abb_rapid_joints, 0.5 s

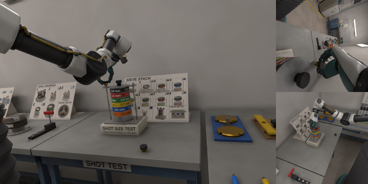R joints 49 37 69 76 -104 -107, 570 -395 281, 51 10 -85, -19 98 0, 22, tips 16 28 124, 23 66 125, 6 65 125, -10 43 56, -22 41 51. Torso joints 446. Base. Camera -421 -513 367, 98 -5 -17, -7 -99 -11
MoveAbsJ [48.5,37.2,69.1,76.0,-104.4,-106.8], vmax, fine, tool0;
g_MoveTo 22.4;
Set_thumb [15.9,28.3,124.0];
Set_index [23.5,66.0,125.0];
Set_middle [6.1,65.3,125.0];
Set_ring [-10.0,43.1,55.9];
Set_little [-21.7,41.4,51.1];
Set_torso [445.6];
Set_base [0.0,0.0,0.0];

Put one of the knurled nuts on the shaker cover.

MoveAbsJ [49.4,37.2,67.4,75.6,-104.4,-108.0], vmax, fine, tool0;
g_MoveTo 7.6;
Set_thumb [19.4,57.6,112.8];
Set_index [21.0,48.8,119.0];
Set_middle [5.7,52.5,119.8];
Set_ring [-10.2,43.4,55.6];
Set_little [-21.0,40.5,51.9];
Set_base [0.0,0.1,0.0];
